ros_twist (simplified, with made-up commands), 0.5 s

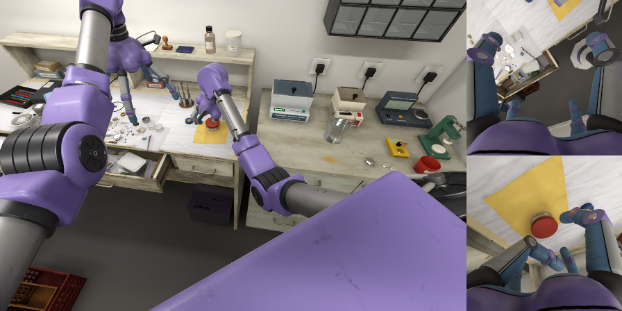R 754 -277 60, 34 -7 -94, 92 -17 35, 15, tips 0 35 122, 55 0 179, 0 69 179, -55 0 179. L 737 -32 272, 0 0 -100, -43 -90 0, 195, tips 0 110 179, 110 0 179, 0 -110 179, -110 0 179. Camera 87 -35 674, 56 -29 -78, -46 -89 0

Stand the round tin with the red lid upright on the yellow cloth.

right_twist: {linear: {x: -0.031, y: 0.005, z: 0.163}, angular: {x: 0.00, y: 0.00, z: 0.00}}
right_gripper: {position: 0.015}
right_thumb: {thumb_x: 0.000, thumb_y: 0.000, thumb_z: 0.000}
right_index: {index_x: 0.000, index_y: 0.000, index_z: 0.000}
right_middle: {middle_x: 0.000, middle_y: 0.000, middle_z: 0.000}
right_ring: {ring_x: 0.000, ring_y: 0.000, ring_z: 0.000}
left_twist: {linear: {x: 0.000, y: 0.000, z: 0.000}, angular: {x: 0.00, y: 0.00, z: 0.00}}
left_gripper: {position: 0.195}
left_thumb: {thumb_x: 0.000, thumb_y: 0.000, thumb_z: 0.000}
left_index: {index_x: 0.000, index_y: 0.000, index_z: 0.000}
left_middle: {middle_x: 0.000, middle_y: 0.000, middle_z: 0.000}
left_ring: {ring_x: 0.000, ring_y: 0.000, ring_z: 0.000}
